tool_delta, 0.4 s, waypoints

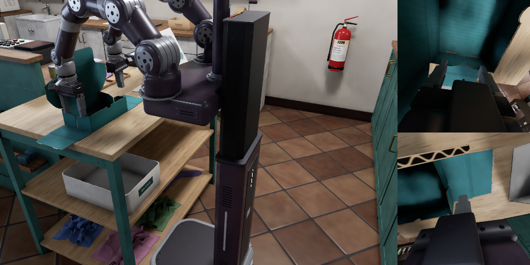R -367 494 1356, 3 100 7, 44 -8 90, 0. L -502 521 1116, 1 100 0, 90 -1 -43, 75. Base. Camera 602, 0 49 87, 100 0 0

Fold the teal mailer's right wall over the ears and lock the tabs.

R516585543495500500500 L500504513499500500501 B500500500
